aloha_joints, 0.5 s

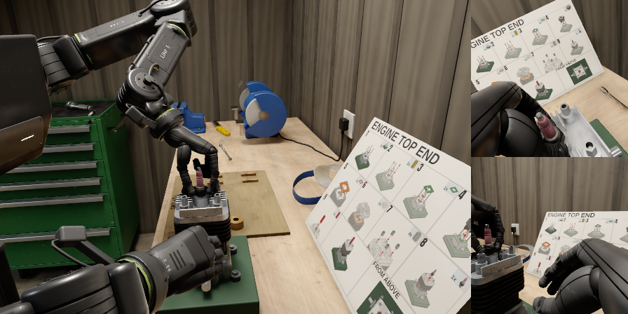R joints 36 55 -48 106 119 -35 -15, 482 -100 175, -18 76 -62, 79 49 36, 11, tips 13 27 105, 18 51 105, 3 51 105, -10 52 102, -23 53 92. L joints 114 32 -122 132 47 -66 134, 459 43 200, 10 -32 -94, -97 -23 -2, 9, tips 13 -24 105, 13 -55 105, 6 -36 62, -8 -34 55, -18 -33 50. Torso joints 811. Base. Camera 625 -479 462, -18 92 -35, 98 18 -4
[1.998, 0.560, -2.128, 2.298, 0.818, -1.146, 2.339, 0.11, 0.013, -0.024, 0.105, 0.013, -0.055, 0.105, 0.006, -0.036, 0.062, -0.008, -0.034, 0.055, -0.018, -0.033, 0.050, 0.625, 0.960, -0.829, 1.853, 2.076, -0.612, -0.266, 0.13, 0.013, 0.027, 0.105, 0.018, 0.051, 0.105, 0.003, 0.051, 0.105, -0.010, 0.052, 0.102, -0.023, 0.053, 0.092, 0.811, 0.000, 0.000, 0.000]

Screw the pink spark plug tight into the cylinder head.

[2.151, 0.658, -2.367, 2.144, 1.088, -0.363, 1.439, 0.00, 0.014, -0.042, 0.099, 0.016, -0.039, 0.099, 0.006, -0.036, 0.057, -0.008, -0.034, 0.051, -0.017, -0.033, 0.047, 0.627, 0.960, -0.830, 1.853, 2.075, -0.613, -0.263, 0.13, 0.013, 0.027, 0.105, 0.018, 0.051, 0.106, 0.003, 0.051, 0.105, -0.010, 0.051, 0.102, -0.023, 0.054, 0.092, 0.811, 0.000, 0.000, 0.000]
